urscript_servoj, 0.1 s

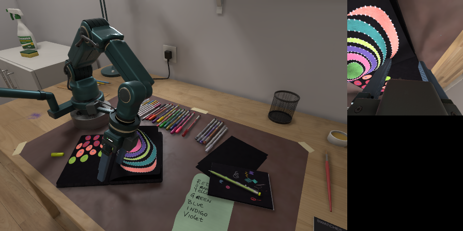R joints 9 48 80 -17 68 -11, 281 -146 32, -29 -23 -93, 20 -96 17, 63. Camera 626 -341 434, -48 68 -56, 82 57 -2
servoj([0.1545, 0.8348, 1.3993, -0.2929, 1.1853, -0.1834])
rq_move(55)

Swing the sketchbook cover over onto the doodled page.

servoj([0.1522, 0.8191, 1.4132, -0.2966, 1.1806, -0.1773])
rq_move(51)
